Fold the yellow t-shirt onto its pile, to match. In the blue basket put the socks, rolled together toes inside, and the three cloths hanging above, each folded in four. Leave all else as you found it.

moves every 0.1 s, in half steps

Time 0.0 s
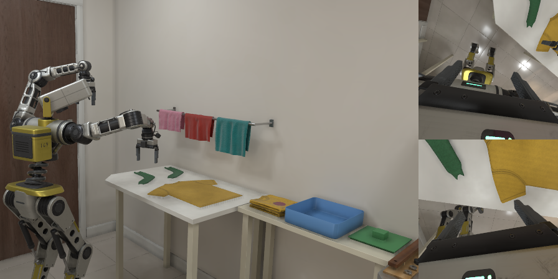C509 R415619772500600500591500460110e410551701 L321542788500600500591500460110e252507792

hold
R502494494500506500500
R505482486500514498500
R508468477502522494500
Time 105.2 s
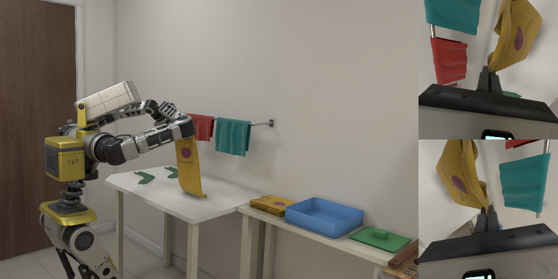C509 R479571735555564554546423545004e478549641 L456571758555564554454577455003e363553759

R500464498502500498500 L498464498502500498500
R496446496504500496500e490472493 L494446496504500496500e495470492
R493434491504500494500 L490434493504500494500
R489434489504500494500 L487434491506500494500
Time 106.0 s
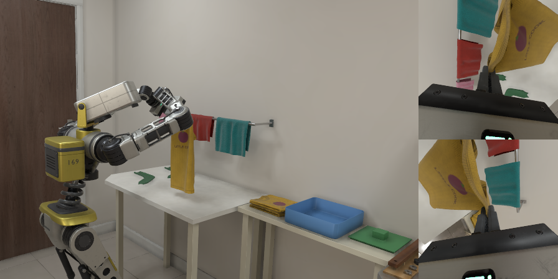C509 R475549730559557558540418540004e474540638 L452549754558557558459582460003e361542755

R466454465504500496500 L466456465504500496500
R459458461504500496500 L459458461504500496500
R455462457504500496500e488470477 L455460457504500496500e479470490
R455468457504502496500 L455466457504500496500
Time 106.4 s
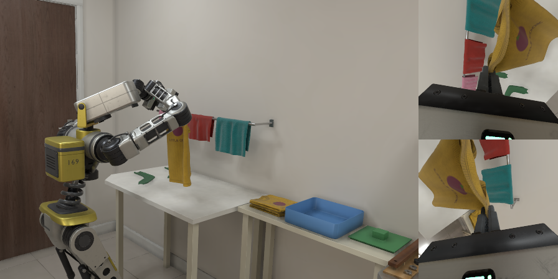C509 R466540722560553560538415537004e472534633 L443540745560553560462585463003e357537754

R457474457502502496500 L457474459502500496500
R462482465502500496500 L464482465502500496500
R472488474 L474488474
R485494485 L485494485
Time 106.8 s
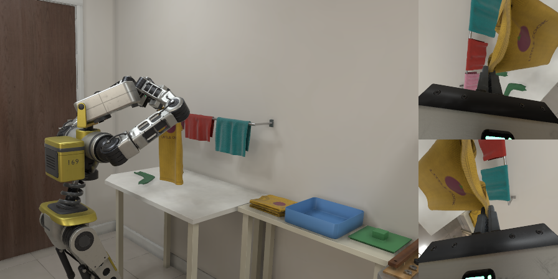C509 R458536714562550561536414536004e471531630 L435535738561550561464586465003e355533752

hold
hold
hold
hold
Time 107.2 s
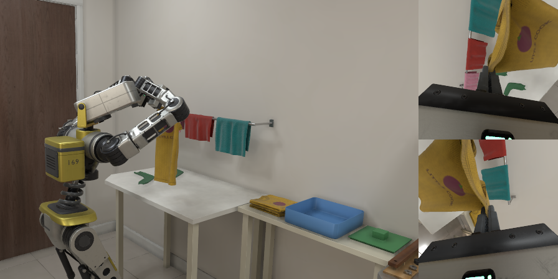C509 R458535714561551561536414536004e471530630 L435535737561550561464586465003e354533752

hold
hold
L502500500
hold
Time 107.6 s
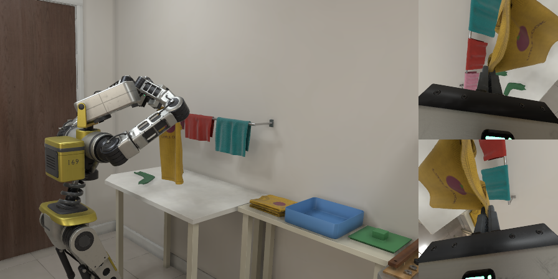C509 R458535714561551561536414536004e471530630 L435535737561551561464586465003e355533752

hold
hold
hold
hold
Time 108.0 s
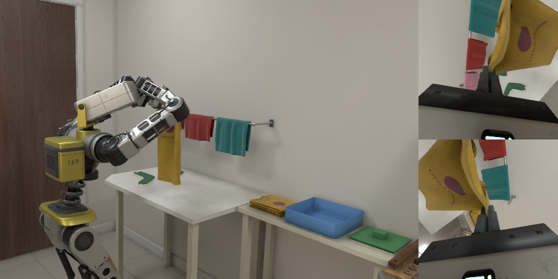C509 R458535714561551561536414536004e471530630 L435535737561551561464586465003e355533752

hold
hold
hold
hold
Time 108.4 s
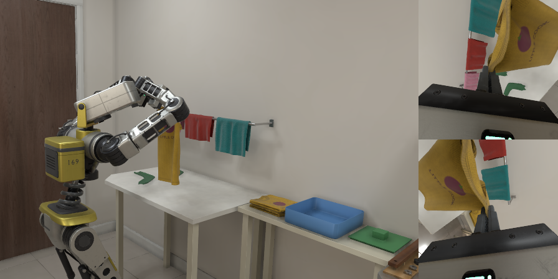C509 R458535714561551561536414536004e471530630 L435535737561551561464586465003e355533752

hold
hold
hold
hold
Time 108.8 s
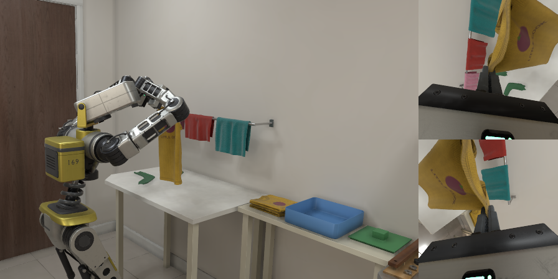C509 R458535714561551561536414536004e471530630 L435535737561551561464586465003e355533752

hold
hold
hold
hold
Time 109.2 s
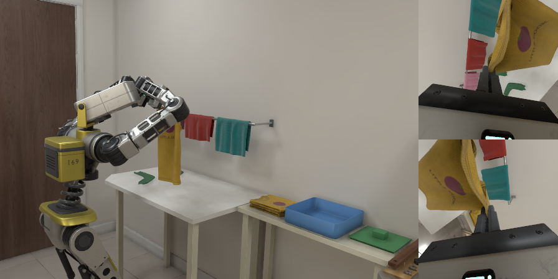C509 R458535714561551561536414536004e471530630 L435535737561551561464586465003e355533752

hold
hold
hold
hold
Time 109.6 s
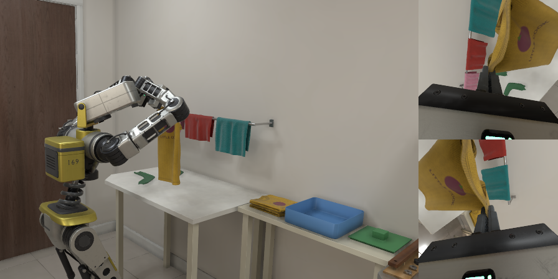C509 R458535714561551561536414536004e471530630 L435535737561551561464586465003e355533752

hold
hold
hold
hold
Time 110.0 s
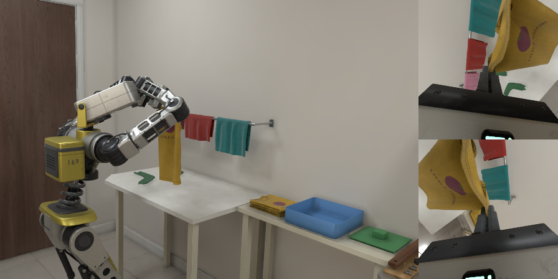C509 R458535714561551561536414536004e471530630 L435535737561551561464586465003e355533752

hold
hold
hold
hold
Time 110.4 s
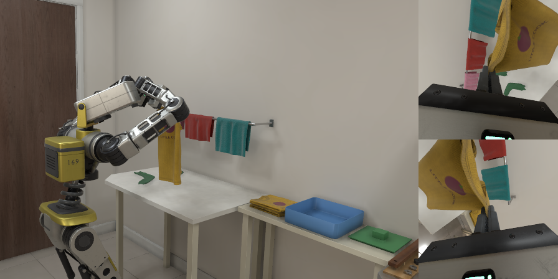C509 R458535714561551561536414536004e471530630 L435535737561551561464586465003e355533752

hold
hold
hold
hold
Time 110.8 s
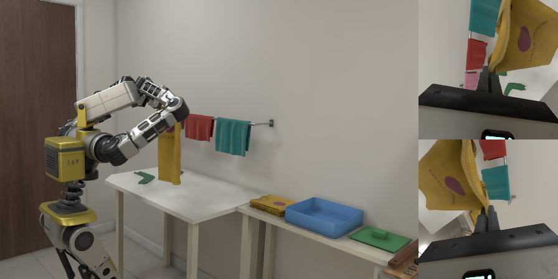C509 R458535714561551561536414536004e471530630 L435535737561551561464586465003e355533752

hold
hold
B501500496
B501500488
B500500478
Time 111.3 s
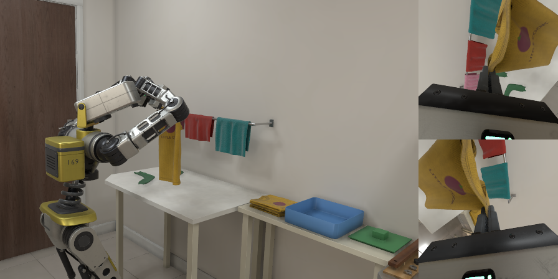C509 R460535712563551559537414535004e470530629 L437535736563551559463586466003e356533753

B500500470
B500500462
R502500498 L502500498 B500500454
B500500447
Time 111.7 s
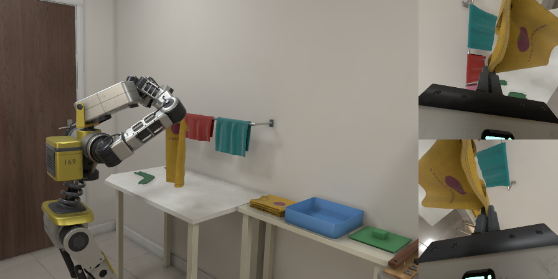C509 R467535700570551551541414530004e468530617 L448535726569551551459586470003e368533753

B500500440
B500500434
B500500429
R500500498 B500500425
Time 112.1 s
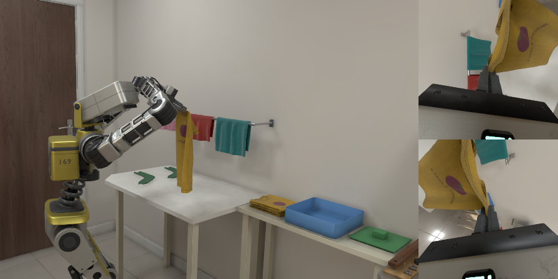C509 R476535678578550536546414522004e461530598 L462535708578551537454586479003e389533750

L500500498 B500500422
B500500419
B500500417
B500500416
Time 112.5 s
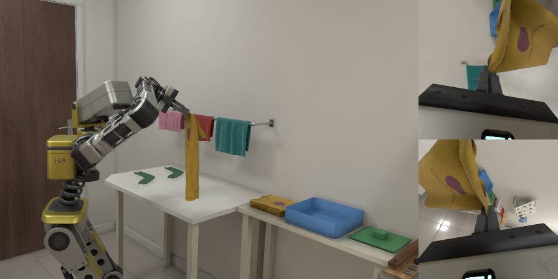C509 R481535650585550516549414510004e447530576 L475535682585551517450586491003e413533741

B500500416
R500500500500502500500 B500500418
B500500420
B500500423
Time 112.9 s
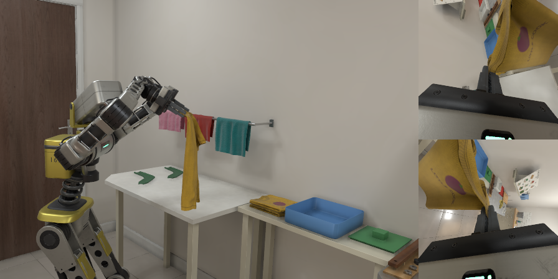C509 R478535622586550495550414497004e427530558 L480535654586551496450586503003e435533726

R498498500 B500500427
B500500432
B500500438
R500500502 B500500444
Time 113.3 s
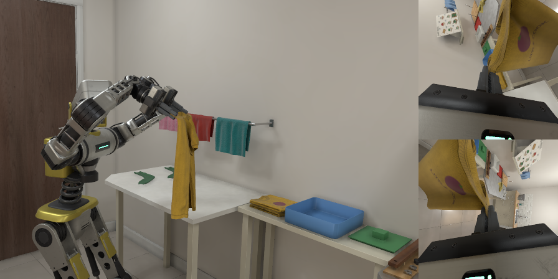C509 R471535600583550478549414487004e408530547 L480535631584550479451586513003e450533710

B500500451
R502500502 L500500502 B500500458
B500500467
B500500475
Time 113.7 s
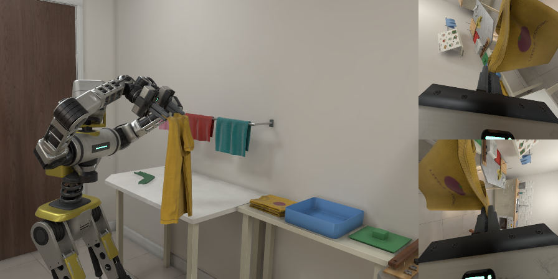C509 R465535588580550468547414482004e395530543 L477535618581550469453586518003e458533698

B500500484
R500500502 L502500502 B500500492
B505500498
B515500500
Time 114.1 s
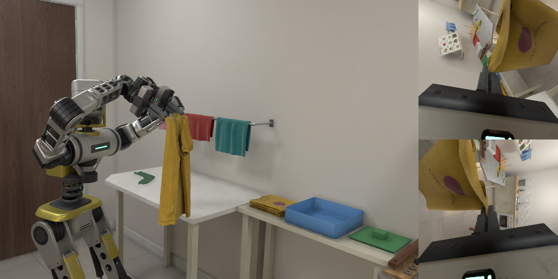C509 R465535586580550466546414481004e393530542 L478535616580550467454586519003e460533696

B528500500
B541500500
R506502498500498500500 L504502498 B551500500
B558500500
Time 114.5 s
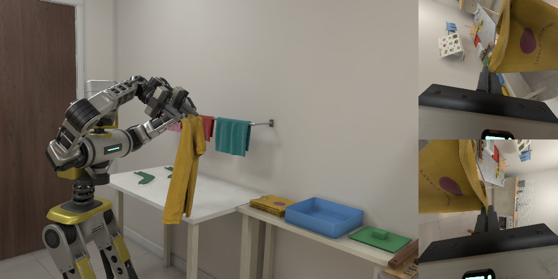C509 R482535579580550467547414481004e408530535 L495535609580550467453586519003e475533690

B562500500
B565500499
B564500499
B561500500
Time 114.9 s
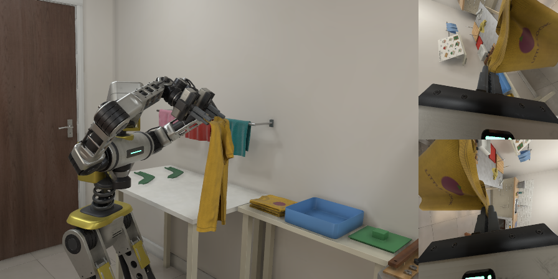C509 R508535568580550467547414481004e433530525 L521535598580551467453586520003e500533679

B554500500
B546500500
B536500500
B524500500
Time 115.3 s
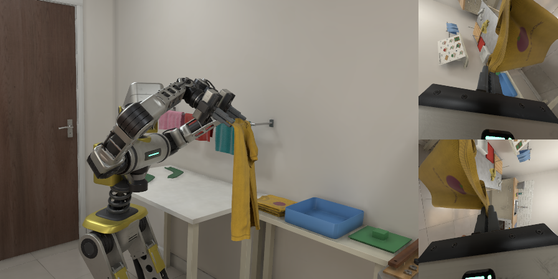C509 R525535561580550467547414481004e452530517 L538536591580551467453586520003e519533671

B511500500
hold
B500500500
B501500500
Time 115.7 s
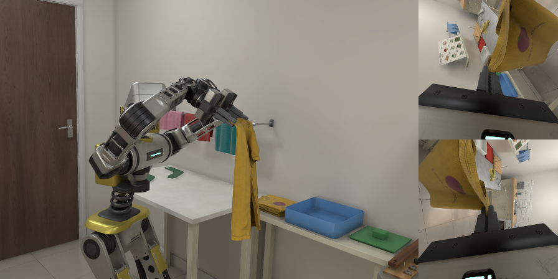C509 R526535560580550467547413481004e454530516 L539535590580550467454586519003e522533670

B503500500
B505500500
B506500500
B506500500
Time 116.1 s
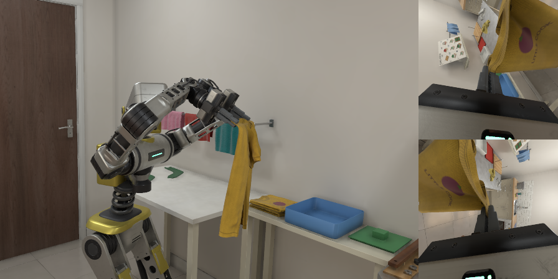C509 R528535559580550467547414481004e456530515 L541535589580550467453586520003e523533670

B507500500
B507500500
B508500500
B509500500
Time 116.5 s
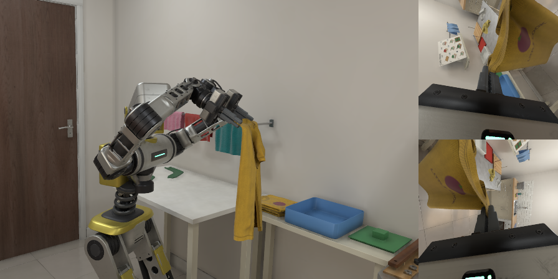C509 R531535558580550467547414481004e458530514 L544535588580550467453586519003e526533668

B509500500
B509500500
B510500500
B511500500
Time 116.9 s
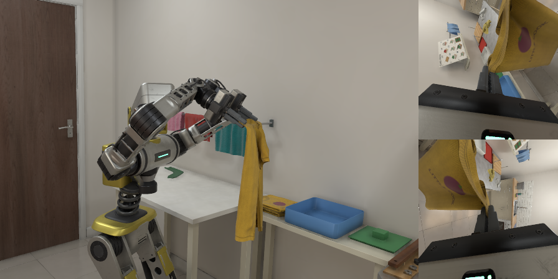C509 R535535557580550467547414481004e462530513 L547535587580550467454586519003e530533667

B511500500
B511500500
B511500500
B511500500
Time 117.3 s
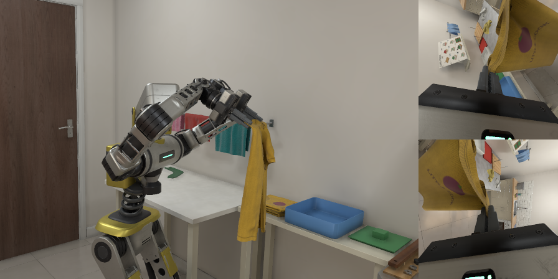C509 R539535555580550467547414481004e467530511 L552535585580550467453586519003e534533665

B511500500
B510500500
B510500499
B510500499
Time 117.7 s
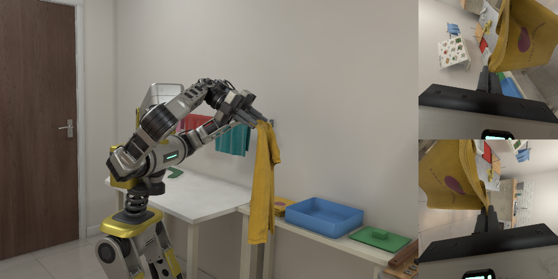C509 R543535553580550467547414481004e471530509 L556535583580550467454586520003e538533663

B510500500
B509500501
B509500500
B508500500
